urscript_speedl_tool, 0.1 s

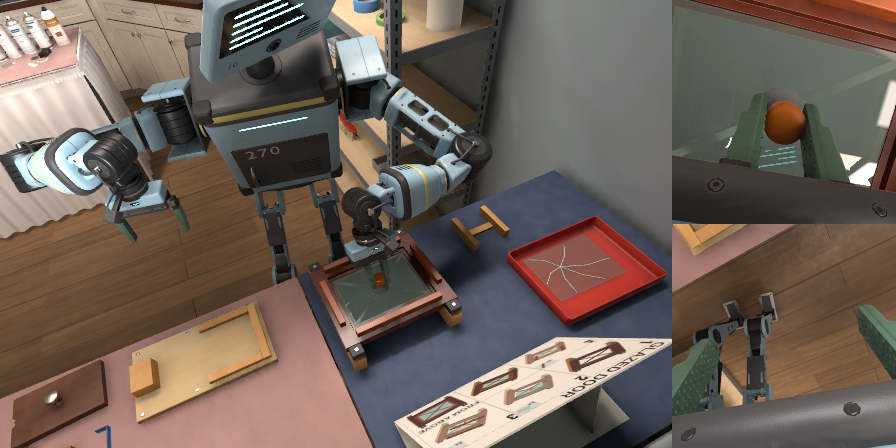R -473 626 605, 0 100 -1, -98 0 -18, 110. L 15 814 559, 14 94 -31, -92 0 -40, 26. Base. Camera 904, -8 73 68, 99 11 0

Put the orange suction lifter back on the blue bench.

speedl(in_tool([0.000, 0.000, 0.000, 0.00, 0.00, 0.00]), a=5) # right
rq_move(0) # right
speedl(in_tool([-0.002, -0.029, -0.009, -0.62, 0.02, -0.23]), a=5) # left
rq_move(255) # left
set_base([0.000, 0.000, 0.00])
